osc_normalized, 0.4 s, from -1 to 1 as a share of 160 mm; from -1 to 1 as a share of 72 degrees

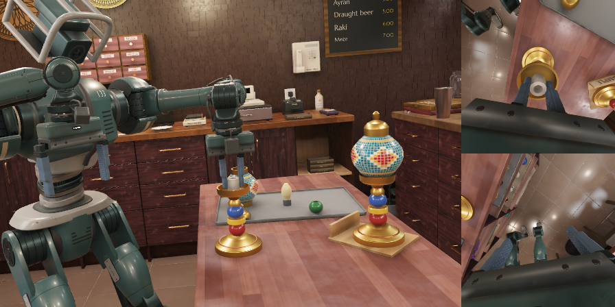R 402 -199 250, 0 0 -100, 0 -100 0, 110. L 506 145 172, 0 0 -100, 67 75 0, 29. Base. Camera 1161 -618 430, -64 75 -18, 77 64 -8

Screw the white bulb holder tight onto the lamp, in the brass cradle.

[0.000, 0.000, 0.000, 0.000, 0.000, 0.000, -1.00, 0.000, 0.000, 0.000, 0.000, 0.002, -0.002, 0.29, 0.000, 0.000, 0.000]
